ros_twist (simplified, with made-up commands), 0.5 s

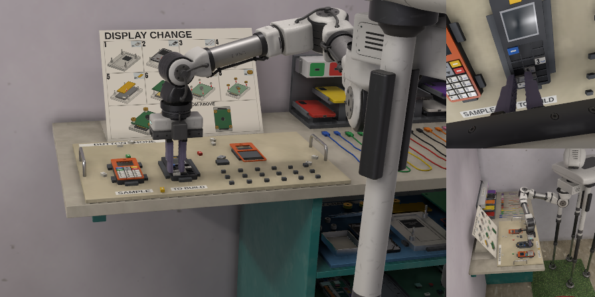R 677 120 37, 0 0 -100, -46 -89 0, 14. Base. Camera -525 1120 633, 68 -65 -33, -68 -73 3

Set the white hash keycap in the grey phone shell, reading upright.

twist: {linear: {x: 0.000, y: 0.000, z: 0.005}, angular: {x: 0.00, y: 0.00, z: 0.00}}
gripper: {position: 0.029}
cmd_vel: {linear: {x: 0.000, y: 0.000}, angular: {z: 0.000}}
